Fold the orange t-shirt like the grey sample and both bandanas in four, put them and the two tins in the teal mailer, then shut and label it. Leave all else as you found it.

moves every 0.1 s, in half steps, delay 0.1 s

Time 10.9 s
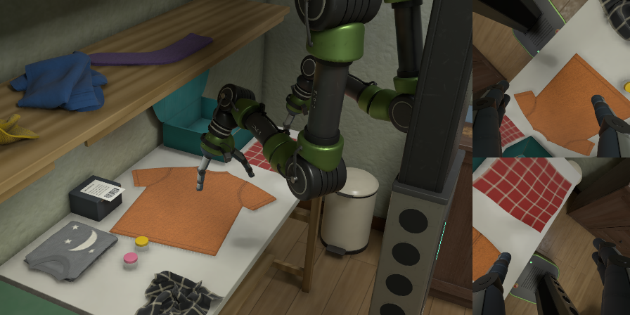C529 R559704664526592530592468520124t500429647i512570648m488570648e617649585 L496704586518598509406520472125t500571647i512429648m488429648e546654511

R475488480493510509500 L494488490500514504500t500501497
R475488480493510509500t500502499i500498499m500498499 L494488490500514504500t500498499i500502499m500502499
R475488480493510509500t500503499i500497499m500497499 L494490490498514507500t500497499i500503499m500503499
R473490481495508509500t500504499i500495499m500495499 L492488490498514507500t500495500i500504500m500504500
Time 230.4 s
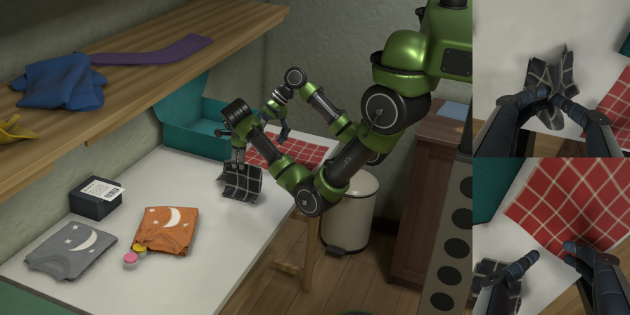C529 R536733697500600500595500532036t500473645i512526647m488526647e617717662 L507734654501600504520496598000t500508641i512491644m488491644e560711578

L506444510508500499500
L505460507
L501478504504500499500
hold
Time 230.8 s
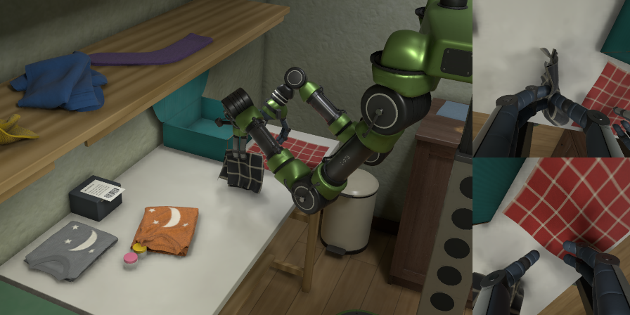C529 R536733697500600500595500532036t500473645i512526647m488526647e617717662 L508725657502600509520491598000t500508641i512491644m488491644e559709580

hold
hold
hold
hold
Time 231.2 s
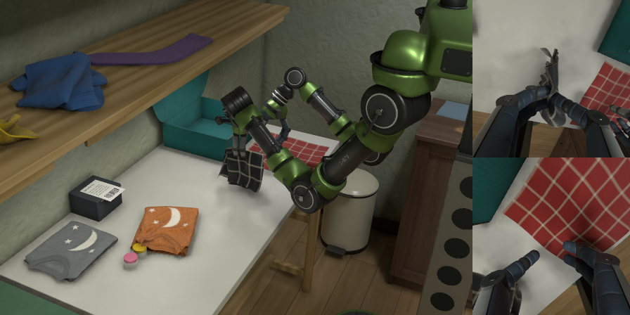C529 R536733697500600500595500532036t500473645i512526647m488526647e617717662 L508723657502599510520489597000t500508641i512491644m488491644e558709580

hold
hold
hold
hold
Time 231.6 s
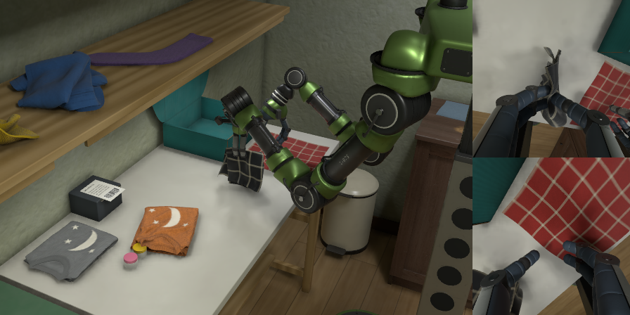C529 R536733697500600500595500532036t500473645i512526647m488526647e617717662 L508723657502599510520489597000t500508641i512491644m488491644e558709580

hold
hold
L504512500504500500500
L504524500508500499500
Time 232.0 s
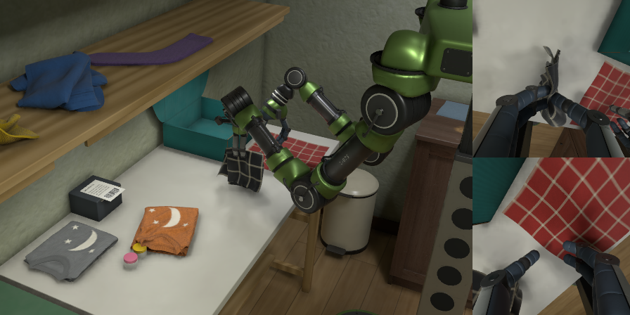C529 R536733697500600500595500532036t500473645i512526647m488526647e617717662 L508723657502599510520489597000t500508641i512491644m488491644e558709580

L505534496510500498500
L503534490512500497500
L500534483512500497500
L497532475514500497500
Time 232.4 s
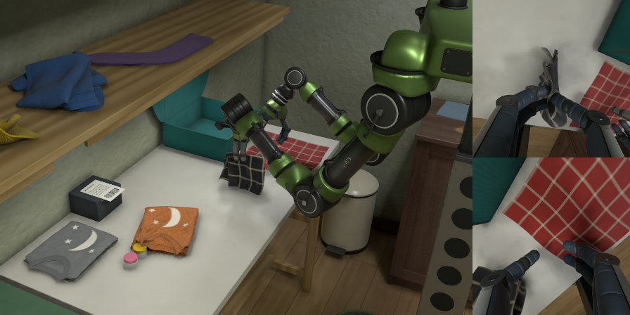C529 R536733697500600500595500532036t500473645i512526647m488526647e617717662 L509728657503599515520485597000t500508641i512491644m488491644e560711577

L496534469514500497500
L494534464518500497500
L495538459518500497500
L493538455520500496500
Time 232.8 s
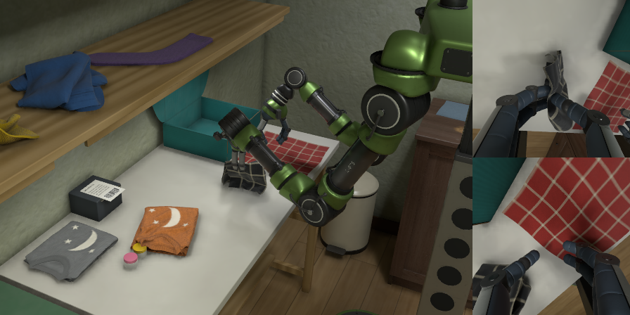C529 R536733697500600500595500532036t500473645i512526647m488526647e617717662 L508733653505597523520476595000t500508641i512491644m488491644e564714571

L494538453520500496500
L493538451520500496500
L493536451517500495500t500486493
L493534449516500496500
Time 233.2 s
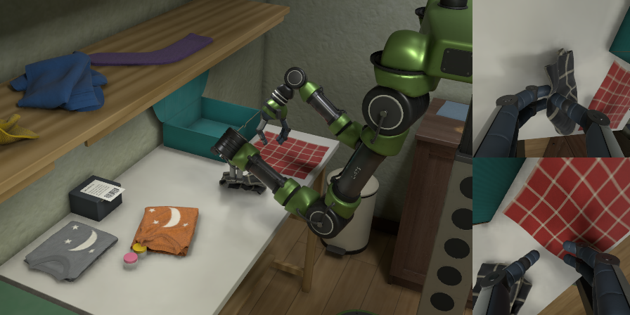C529 R536733697500600500595500532036t500473645i512526647m488526647e617717662 L507740646507594534519465592000t500508642i512492644m488491644e568718563

L493532449514500497500
L493532449514500497500
L493528451514500497500
L493526451514500497500
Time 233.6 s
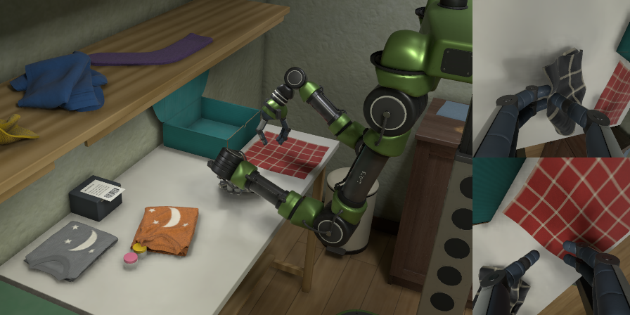C529 R536733697500600500595500532036t500473645i512526647m488526647e617717662 L506745638509590542518457588000t500508642i512492644m488491644e572719558

L493522455512500497500
L494520457510500498500
L493516462508500499500
L495512465508500499500
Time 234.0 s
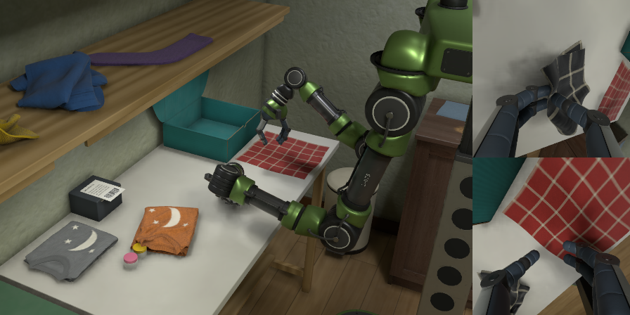C529 R536733697500600500595500532036t500473645i512526647m488526647e617717662 L505750630510587549517450585000t500508642i512492644m488491644e575720554

L497508477
hold
L502500495
hold
